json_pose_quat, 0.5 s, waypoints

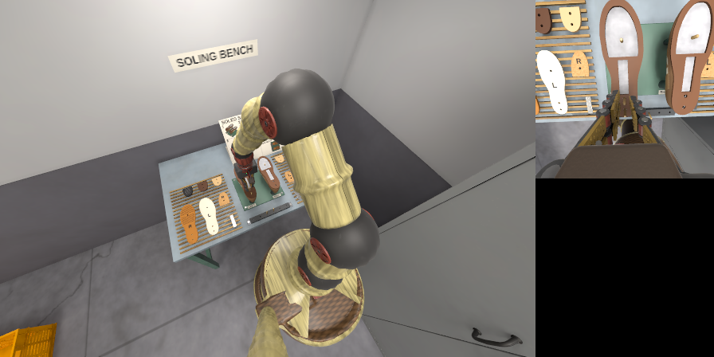R 485 63 174, 0 0 -100, -1 -100 0, 18. Base. Camera 41 164 955, 48 -22 -85, -41 -91 0
{"arm": {"position": [0.485, 0.063, 0.174], "rotation": [0.001, 1.000, -0.004, 0.000], "gripper": 0.018}, "base": [0.000, 0.000, 0.000]}

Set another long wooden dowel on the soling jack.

{"arm": {"position": [0.439, 0.044, 0.205]}}
